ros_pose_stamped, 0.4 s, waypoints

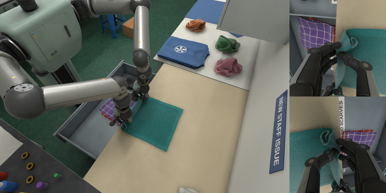R 507 -82 830, -16 3 -99, -99 0 16, 4, tips 0 -8 142, 23 5 144, 0 14 148, -23 6 145. L 507 91 830, -18 -2 -98, 98 0 -18, 4, tips 0 11 142, 23 -2 144, 0 -11 148, -23 -4 146. Base. Camera 832 -357 1592, -32 49 -81, 87 49 -4
right_pose: {position: {x: 0.5072, y: -0.0815, z: 0.8300}, orientation: {x: 0.704, y: -0.706, z: -0.069, w: 0.046}}
right_gripper: {position: 0.0039}
right_thumb: {thumb_x: 0.0000, thumb_y: -0.0080, thumb_z: 0.1420}
right_index: {index_x: 0.0230, index_y: 0.0052, index_z: 0.1442}
right_middle: {middle_x: 0.0000, middle_y: 0.0136, middle_z: 0.1479}
right_ring: {ring_x: -0.0230, ring_y: 0.0062, ring_z: 0.1454}
left_pose: {position: {x: 0.5073, y: 0.0906, z: 0.8304}, orientation: {x: -0.705, y: -0.703, z: 0.071, w: 0.053}}
left_gripper: {position: 0.0040}
left_thumb: {thumb_x: 0.0000, thumb_y: 0.0111, thumb_z: 0.1417}
left_index: {index_x: 0.0230, index_y: -0.0016, index_z: 0.1436}
left_middle: {middle_x: 0.0000, middle_y: -0.0106, middle_z: 0.1481}
left_ring: {ring_x: -0.0230, ring_y: -0.0037, ring_z: 0.1458}
base: {forward: 0.0000, left: 0.0000, turn_left: 0.000}

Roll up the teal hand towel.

right_pose: {position: {x: 0.5074, y: -0.0834, z: 0.8283}, orientation: {x: 0.702, y: -0.705, z: -0.081, w: 0.064}}
right_gripper: {position: 0.0000}
right_thumb: {thumb_x: 0.0000, thumb_y: 0.0091, thumb_z: 0.1324}
right_index: {index_x: 0.0230, index_y: -0.0004, index_z: 0.1415}
right_middle: {middle_x: 0.0000, middle_y: -0.0029, middle_z: 0.1409}
right_ring: {ring_x: -0.0230, ring_y: -0.0033, ring_z: 0.1409}
left_pose: {position: {x: 0.5078, y: 0.0930, z: 0.8289}, orientation: {x: -0.703, y: -0.702, z: 0.083, w: 0.072}}
left_gripper: {position: 0.0000}
left_thumb: {thumb_x: 0.0000, thumb_y: -0.0041, thumb_z: 0.1341}
left_index: {index_x: 0.0230, index_y: 0.0036, index_z: 0.1410}
left_middle: {middle_x: 0.0000, middle_y: 0.0069, middle_z: 0.1402}
left_ring: {ring_x: -0.0230, ring_y: 0.0059, ring_z: 0.1408}
base: {forward: -0.0001, left: 0.0000, turn_left: 0.000}
